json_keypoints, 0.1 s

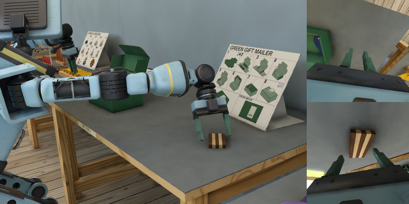R 583 -686 33, -15 -47 -87, 94 -35 2, 87. L 451 259 152, 15 1 -99, -1 100 1, 30. Base. Camera -157 -1509 473, 50 82 -28, 84 -54 -6
{"right": {"points": [601.9, -630.0, 137.4, 533.1, -667.7, 31.9, 633.8, -704.8, 34.1]}, "left": {"points": [433.4, 258.0, 270.6, 450.7, 284.4, 152.1, 451.3, 234.2, 151.7]}, "base": [0.0, 0.0, 0.000]}

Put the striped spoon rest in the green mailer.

{"right": {"points": [602.2, -631.0, 134.4, 533.4, -668.7, 28.9, 634.2, -705.7, 31.1]}, "left": {"points": [433.3, 258.2, 270.3, 450.6, 284.5, 151.9, 451.2, 234.4, 151.4]}}
